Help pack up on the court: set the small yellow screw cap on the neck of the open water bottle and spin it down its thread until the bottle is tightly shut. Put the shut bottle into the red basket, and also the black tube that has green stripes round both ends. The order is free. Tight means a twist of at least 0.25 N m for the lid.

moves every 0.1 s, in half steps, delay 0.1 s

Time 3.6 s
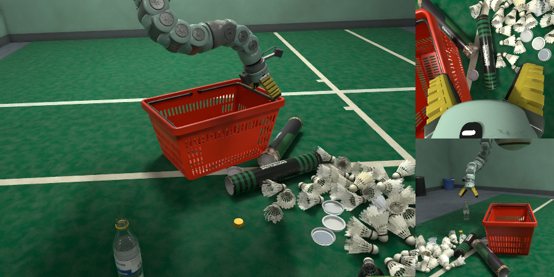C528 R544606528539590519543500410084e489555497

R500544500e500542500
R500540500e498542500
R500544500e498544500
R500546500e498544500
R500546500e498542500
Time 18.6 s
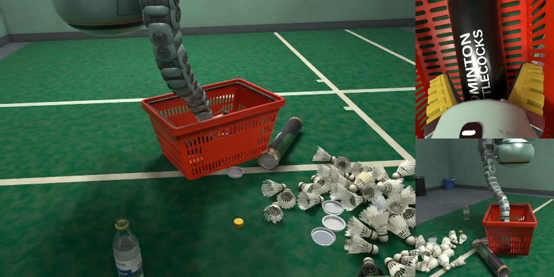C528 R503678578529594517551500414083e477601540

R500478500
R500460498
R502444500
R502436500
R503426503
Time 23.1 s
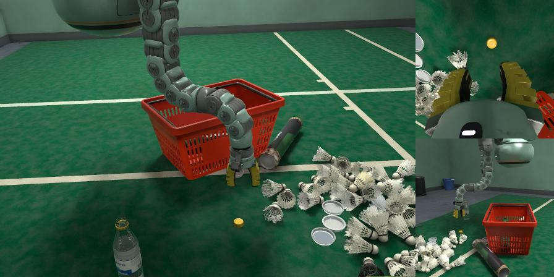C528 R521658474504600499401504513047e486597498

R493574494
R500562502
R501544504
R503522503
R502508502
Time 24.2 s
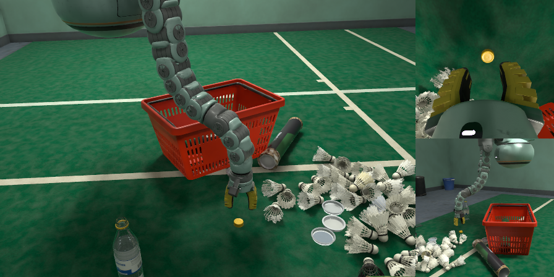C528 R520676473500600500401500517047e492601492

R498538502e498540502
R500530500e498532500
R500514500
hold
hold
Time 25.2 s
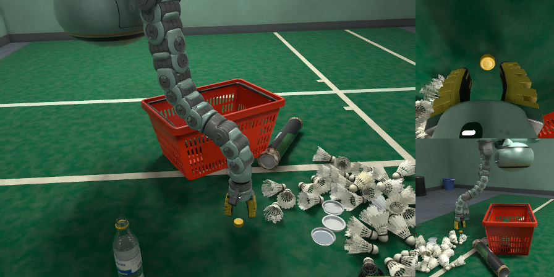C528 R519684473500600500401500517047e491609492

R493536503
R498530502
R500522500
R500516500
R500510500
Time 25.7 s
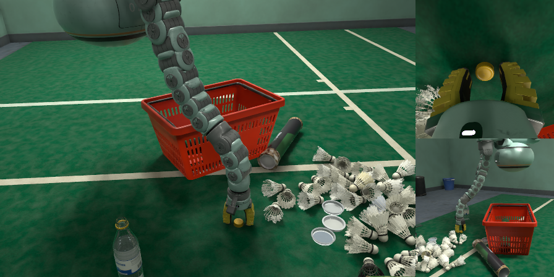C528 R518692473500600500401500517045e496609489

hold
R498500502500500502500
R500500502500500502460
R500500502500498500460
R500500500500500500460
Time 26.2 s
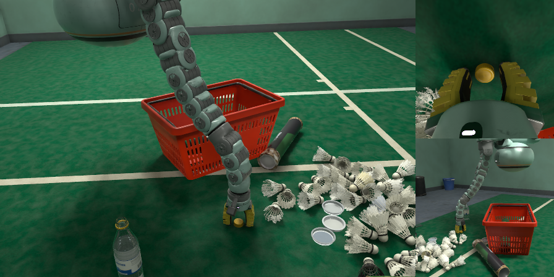C528 R518693473500600500401500517045e497609488

R498500498500500500500
R498500500500500500460
R500500500
hold
hold
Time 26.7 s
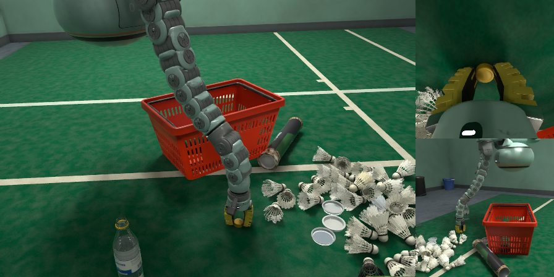C528 R518693473500600500401500517027e497609488

R500500502
R500490502
R500476502
R500460500
R500452498
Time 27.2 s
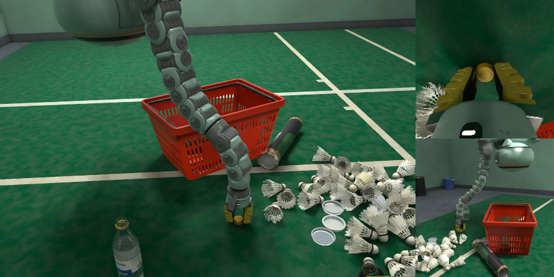C528 R518689473500600500401500517025e494609491

R502446498
R502438498
R502428498
R500424500
R502422498
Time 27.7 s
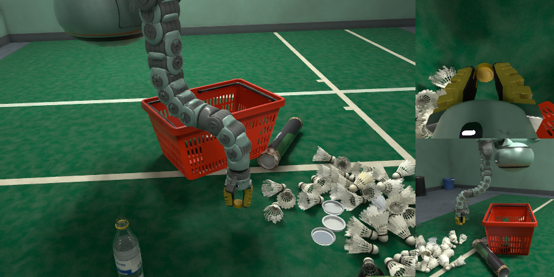C528 R518671474501600499401501517025e486607496

R500426498
R502440498
R502460498
R502480498
hold
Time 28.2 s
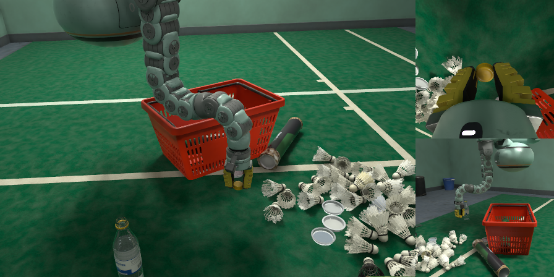C528 R518656474500600500401500516025e485603496

hold
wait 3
R500498498
hold
R500500498
hold
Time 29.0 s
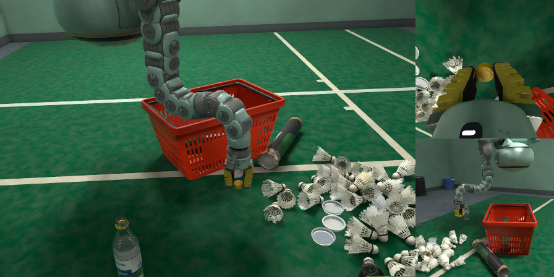C528 R518655473500600500401500516025e485603496

hold
R500498500
R500486500e505486505
R500470500e505470505
R502460500e502460502
R502462498e500460500
R500472500e500468500
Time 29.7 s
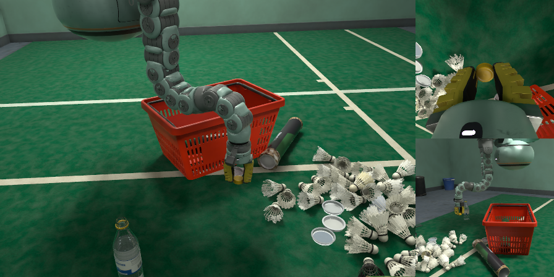C528 R518650473500600500401500517025e486597497

R500486500
hold
hold
hold
R500500500
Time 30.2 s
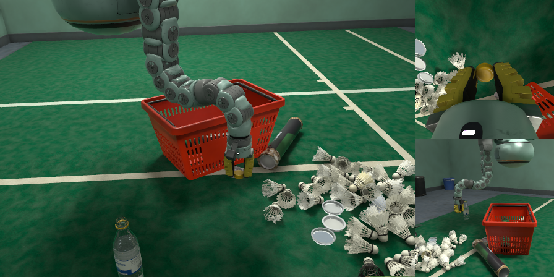C528 R518646473500600500401500516025e486593496

R499500496498502500500
R491498484495504493500
R480496469490506488500
R465494447483510484500
R452488430478514481500
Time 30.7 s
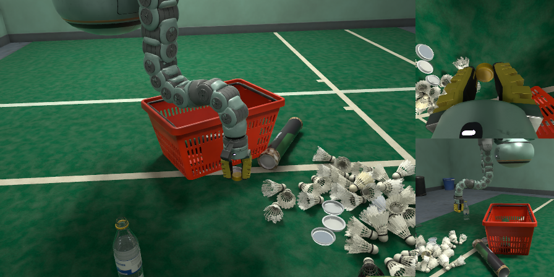C528 R516645468506600495402507520025e483593496

R442478419475514484500
R439472417476514488500
R432470421479516495500e461494489
R429468425482516498500
R424468428487516503500
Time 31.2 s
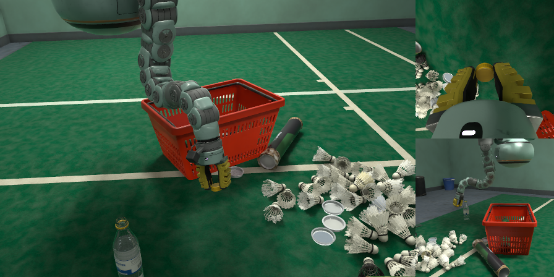C528 R500638447515595473407523530025e469593494

R419468431492516506500
R414472434498516508500
R411476439502516509500
R408484445508516508500e473484447
R404490452515514507500e472482441
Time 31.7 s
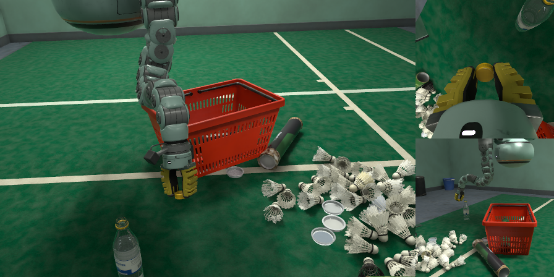C528 R477631430505595469411519542025e460589484

R401494457521514507500
R400496461525514506500
R407500469528514502500
R421502476527510500500
R443508487523508499500
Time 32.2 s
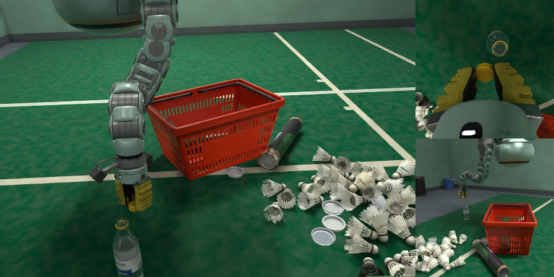C528 R452631419499600490417505556025e451582466

R464512494517504498500
R486510499
R498504502502500500500
hold
hold
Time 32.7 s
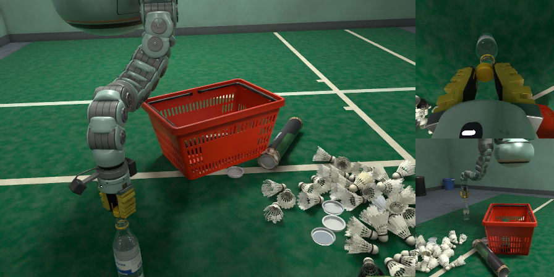C528 R445633417500600500419500558025e447578457

R499512504
R498524508
R498526508
R499518506
R499514504
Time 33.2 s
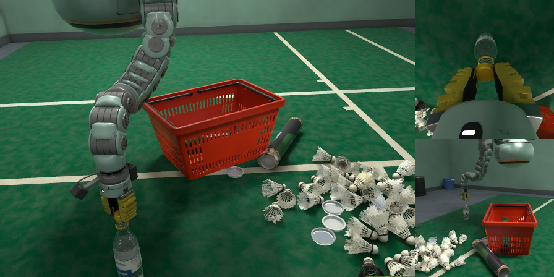C528 R444637419500600500419500558025e448580458

R500514502
R500514500
R500512500
R500510502
R501510504500500500500
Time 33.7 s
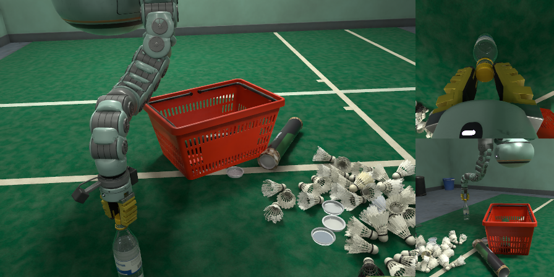C528 R444639418500600500419500559026e448580458

hold
R501510506
hold
hold
hold
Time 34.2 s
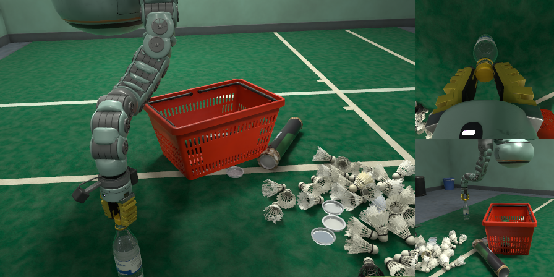C528 R444640418499600499419500559026e448581459

R501510506
R501512506502506498500
R501512506502538498500
R501510506502572498500
R500510508500588498500
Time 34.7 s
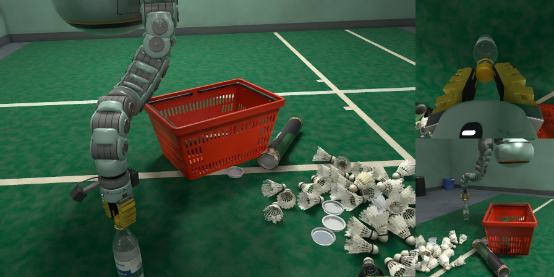C528 R444640418499600499431500572026e449581459

R498510510500590498500
R498510508500586498500
R498504502500566500500
R502506500500544500500
R502508500500532500500
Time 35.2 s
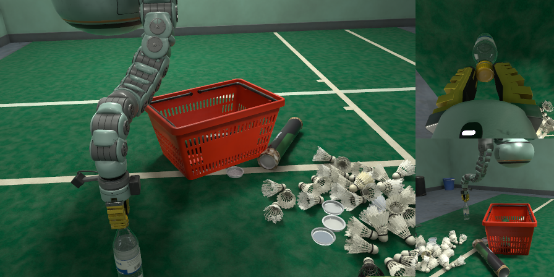C528 R444641419500600500495500600026e449582459

R501508504500530500500
R501510506502530500500
R501510504502530498500
R503510505502530498500
R503510505500542500500
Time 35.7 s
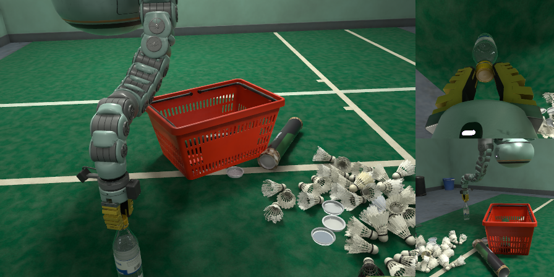C528 R444641419500600500524500597026e450582458

R503510507500566500500
R503510507500584498500
R503510505500590498500
R503510505500590498500
R503510505500576498500
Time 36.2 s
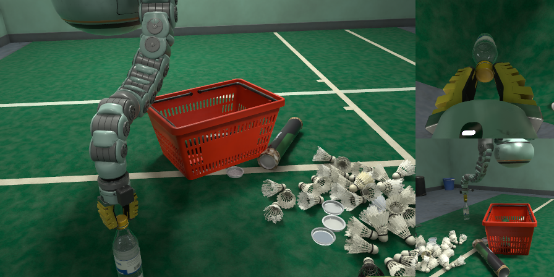C528 R444641419500600500579500561026e450583459

R503510505500554498500
R503510505500536498500
R503510505500530498500
R503510505502530498500
R503510505502530498500
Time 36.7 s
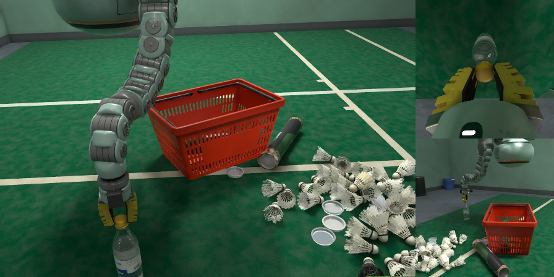C528 R444641419500600500598500522026e451583459

R503512505500530498500
R503510507500534498500
R503510507500554500500
R503510505500576500500
R503512505500588498500
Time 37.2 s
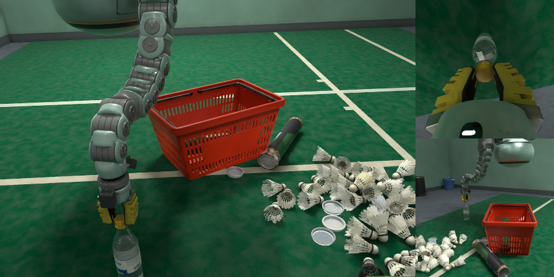C528 R444642419500600500598500482026e452583459

R503510505500590498500
R503510505500586498500
R503510505500566498500
R503510505500544498500
R503510505500532498500
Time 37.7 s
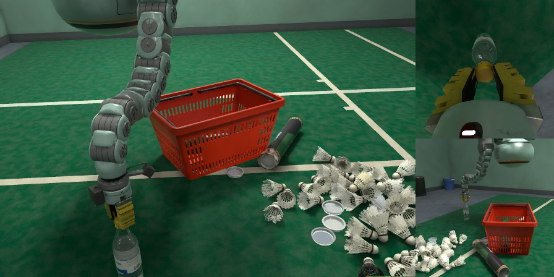C528 R444642419500600499563499422026e453584459

R503510505500530498500
R503510505500530498500
R503512505502530498500
R503510505502530498500
R503510507500540498500
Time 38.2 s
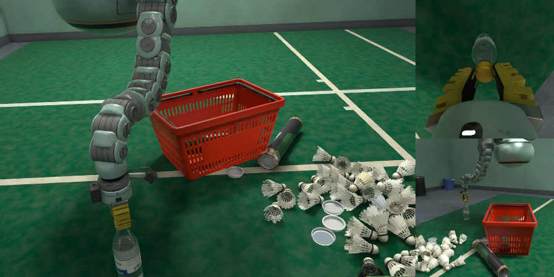C528 R444642419500600500538500408026e454584458

R501510506500556498500
R501510504500558498500
R503512505500540498500
R503512505500524498500
R501510506500518498500
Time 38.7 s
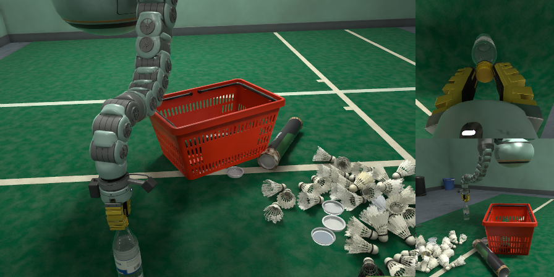C528 R444642419500600499498499400027e455584458

R501510506500518498500
R501510504500520500500
R501512504502522500500
R501512506500526498500
R501510506500530498500
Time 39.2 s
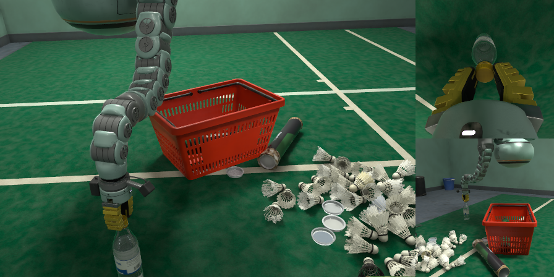C528 R444642419500600499479499402027e455584458

R501510506500532498500
R501512504500534498500
R501512504500534498500
R501510506500532498500
R501510506500532500500
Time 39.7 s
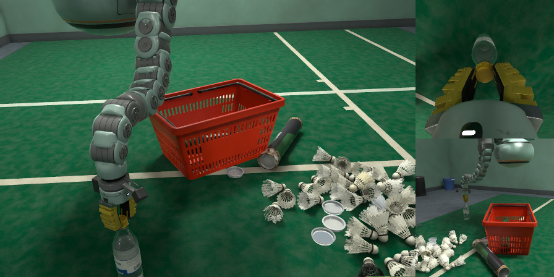C528 R444642419500600499451499413027e456584458

R501510506502532500500
R501512506502532498500
R501512506500534498500
R501510506500534498500
R501512506500532498500
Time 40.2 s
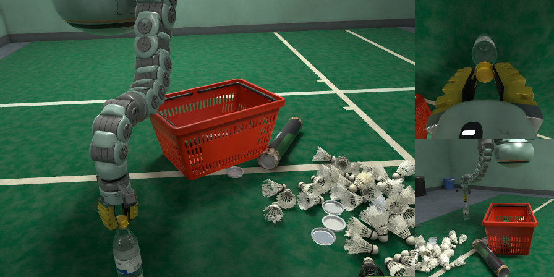C528 R444642419500600500427500432027e456583457

R501512506500532500500
R501512506500526500500
hold
R499502504500496500500
hold
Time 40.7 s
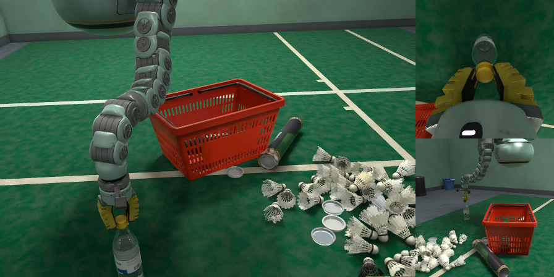C528 R444642419500600500415500448027e456583457

hold
hold
hold
hold
R499508504500500500500
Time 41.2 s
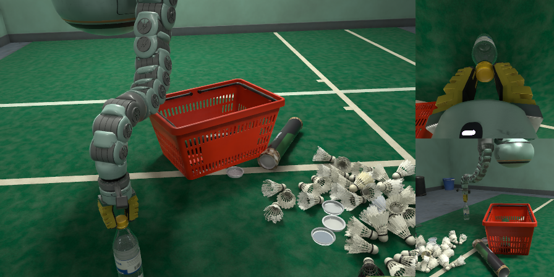C528 R444642419500600500416500446026e456583457

R499514506
R499516506
R500516508
R500516510
R500518510
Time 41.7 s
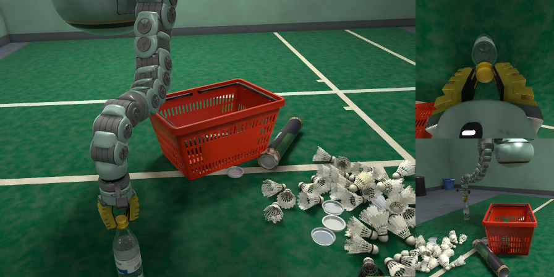C528 R444642419500600500416499446027e456583457

R500518510
R500518510502502500500
R500518510502512500500
R500518510502524500500
R499518512500532498500
